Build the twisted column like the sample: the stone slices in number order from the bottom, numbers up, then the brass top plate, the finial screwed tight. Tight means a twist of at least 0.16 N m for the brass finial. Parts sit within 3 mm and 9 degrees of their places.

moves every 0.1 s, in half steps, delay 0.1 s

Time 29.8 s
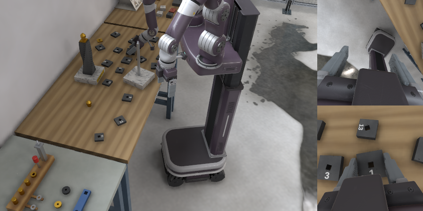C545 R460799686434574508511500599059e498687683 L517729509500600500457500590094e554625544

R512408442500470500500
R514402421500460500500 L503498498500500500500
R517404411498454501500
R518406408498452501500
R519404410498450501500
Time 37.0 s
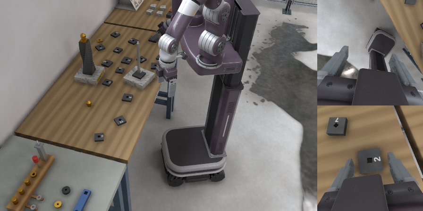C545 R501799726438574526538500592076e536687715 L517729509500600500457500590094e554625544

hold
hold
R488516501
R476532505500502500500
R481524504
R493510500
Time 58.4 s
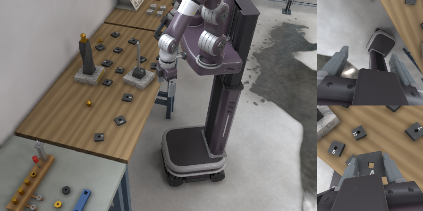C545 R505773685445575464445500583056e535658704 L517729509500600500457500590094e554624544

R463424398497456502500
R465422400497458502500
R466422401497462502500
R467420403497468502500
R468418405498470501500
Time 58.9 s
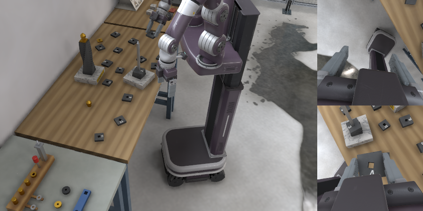C545 R495753658463575446418500557056e526639678 L517729509500600500457500590094e554624544

R469416406498472501500
R470416408496474501500
R469420406496476501500
R468440405497478502500
R466462406497480502500
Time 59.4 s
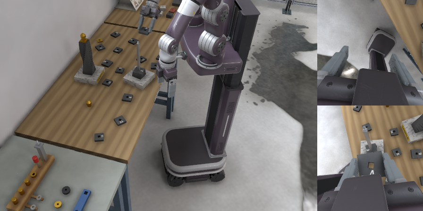C545 R486731632477575439406500535056e532627658 L517729509500600500457500590094e554624544

R471492419496484501500
R476516436497490500500
R483520456498494501500
R491512474
R497504490
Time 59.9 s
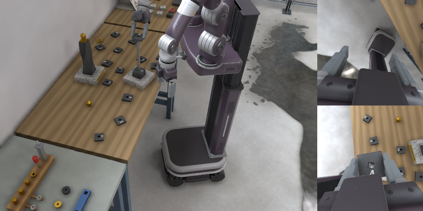C545 R479732613484575435403500525056e524630652 L517730508500600500457500590094e554624544

hold
hold
hold
hold
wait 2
R502498503
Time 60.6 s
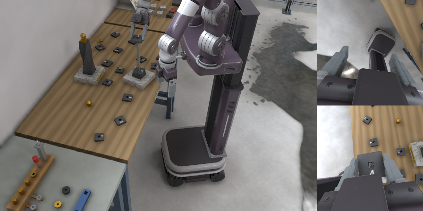C545 R479733613484574435403500525056e524630652 L517729509500600500457500590094e554624544

hold
hold
hold
R503508500
R504516502
R503520500
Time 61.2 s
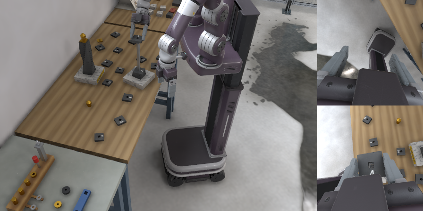C545 R479734613484574435403500525056e522631652 L517729509500600500457500590094e554624544

R503524500
R501530502
R502542503
R501576502
R501606502500502500500
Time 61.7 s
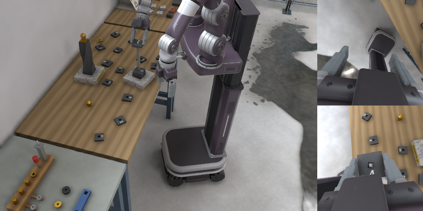C545 R479744613484574435403500524056e513640652 L517729509500600500457500590094e554624544

R501622502
R501624502
R501616502
R502602503
R504570502
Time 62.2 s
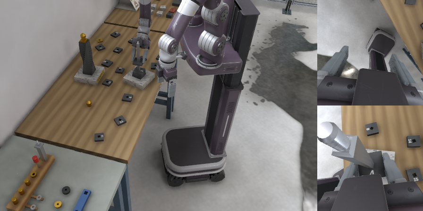C545 R479778613484574435403501525056e495668651 L517729509500600500457500590094e554624544

R504540502501500502517
R504516502
hold
hold
hold
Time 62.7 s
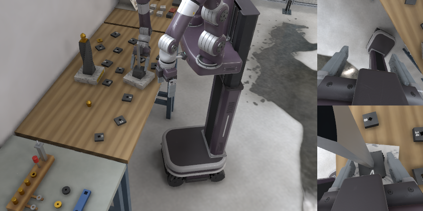C545 R479785613483574435403500525073e493673651 L517729509500600500457500590094e554624544

R500500500
hold
hold
hold
R507486517
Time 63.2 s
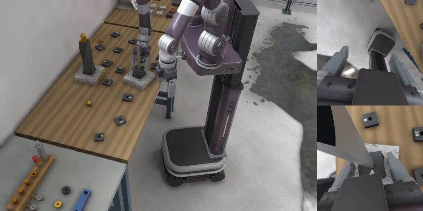C545 R479786613483574435403500525073e493674651 L517729509500600500457500590094e554624544

R513476535
R529480558500492500500
R548494576500484500500
R561520584502478499500
R568542584502476499500
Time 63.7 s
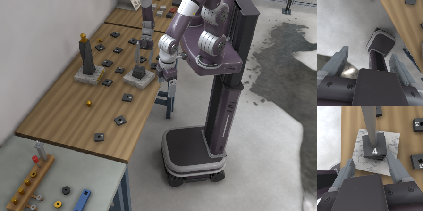C545 R489784629490574434401500515073e495672668 L517729509500600500457499590094e554624544

R565544584500480500500
R559536581500488500500
R548536564502494499500
R537540540
R524536520502498499500
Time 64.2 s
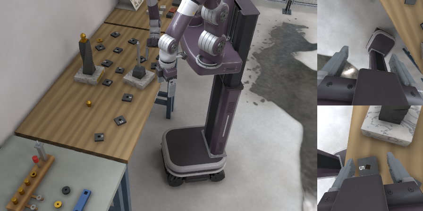C545 R503795648497574432400500505073e500683690 L517729509500600500457500590094e554624544

R514526505
R507512500
R504502499
hold
hold
R501518492
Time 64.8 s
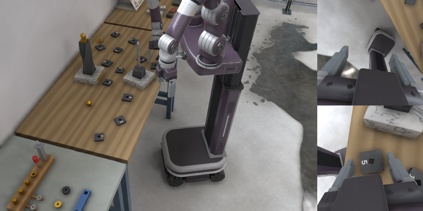C545 R504799649497574433400500504073e501687692 L517729509500600500457500590094e554624544

R500534483
R499526486
R498510494
hold
hold
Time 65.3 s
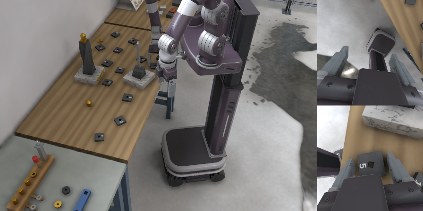C545 R504804646497574433400500504073e499693690 L517729509500600500457500590094e554624544

R503498500500500500473
hold
hold
hold
hold
hold
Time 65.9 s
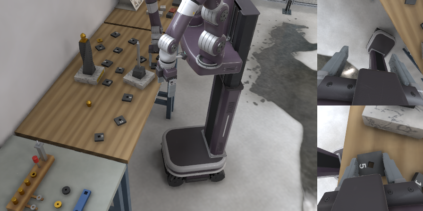C545 R504804646498574433400500504056e499692690 L517729509500600500457500590094e554624544

hold
hold
R502498499
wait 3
R502478499
R500452497501500502500
R492424486
R483400473500496500500e504402455 Le500502500
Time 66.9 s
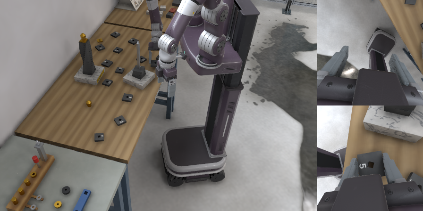C545 R503794645497575434400499504056e499682687 L517729509500600500457500590094e554624544

R476388463e508390443 Le501502502
R472386458497496500500e513392439 Le503502500
R471384459e524394441 Le501502502
R472382461e537398446 Le503502500
R474382464496504501500e554404449
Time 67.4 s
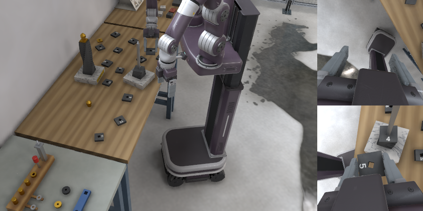C545 R495763635498576435400499502056e506651670 L517730509500600500457500590094e554625544

R477382468496506498500
R479380468497508500500
R479384468497510500500
R471402459497510500500
R462430448497510500500
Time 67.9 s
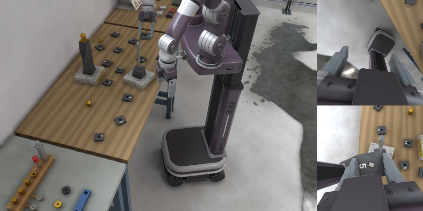C545 R488733625492575435401500511056e526629658 L517729509500600500457500590094e554624544

R460472445
R464508450497504500500
R471518464
R482512478498502501500
R493504490
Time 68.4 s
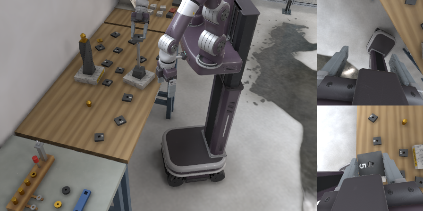C545 R479732613490575434401500515056e522631652 L517730508500600500457500590094e554624544

hold
R503498500
hold
R501500502
R501508502
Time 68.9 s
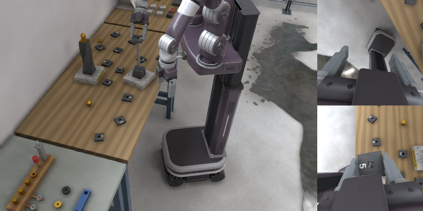C545 R479733613490574434401500515056e522631652 L517729509500600500457500590094e554624544

R503516500498500501500
R503520500
R502522503
R502528503
R503538500
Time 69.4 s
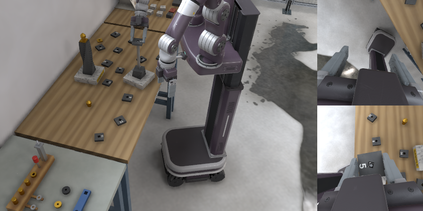C545 R479739613490574433401500515056e517635652 L517729509500600500457500590094e554624544

R502570499
R503598500
R503616500
R503618500
R503610500
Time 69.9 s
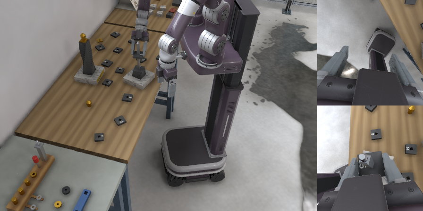C545 R479766613490573433401500515056e499656652 L517729509500600500457500590094e554624544

R503594500
R503564500
R503538500501500502516
R503516500
hold
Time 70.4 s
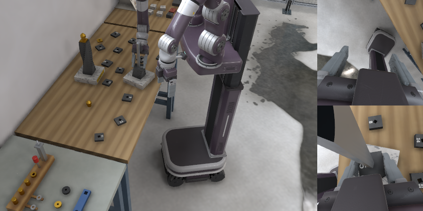C545 R479782613490574433401500515072e493671652 L517729509500600500457500590094e554624544

hold
hold
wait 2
R505486516500500500504
R505476534
R485478555500504500497
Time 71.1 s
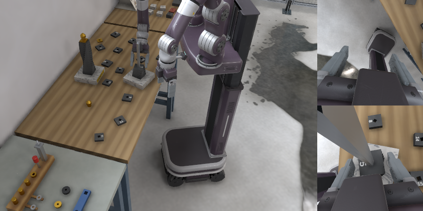C545 R480780616490574433401499515076e494668655 L517730508500600500457500590094e554624544

R460486571500508500500
R432508569502510499500
R411530562502512499500
R403536558500514500500
R403534560500518500500
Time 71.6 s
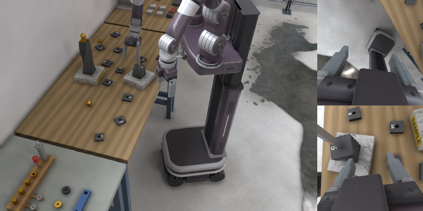C545 R457785635483574435403501526073e489674668 L517729509500600500457500590094e554624544

R405530564501520502500
R408528567501522502500
R411528564503524500500
R418528557503522500500
R432532539501516502500
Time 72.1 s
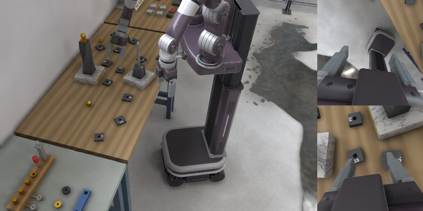C545 R435792650473574439409501542073e484688676 L517729509500600500457500590094e554624544

R449534522501512502500
R467528509502508503500
R481520501
R492510499
R500502500500502500500
